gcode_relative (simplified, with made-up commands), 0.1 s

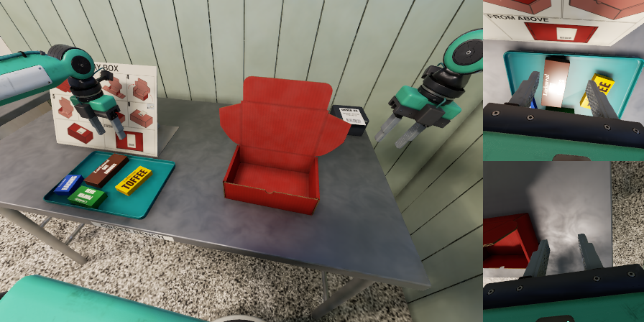R 606 -266 184, 1 21 -98, -2 -98 -21, 43. L 555 525 122, -1 -1 -100, -10 -99 1, 70. Base. Head 12 44. Camera 135 18 499, 70 15 -70, 21 -98 0

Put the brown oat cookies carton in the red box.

T2 G91 G1 X-0.1 Y0.3 Z-0.1
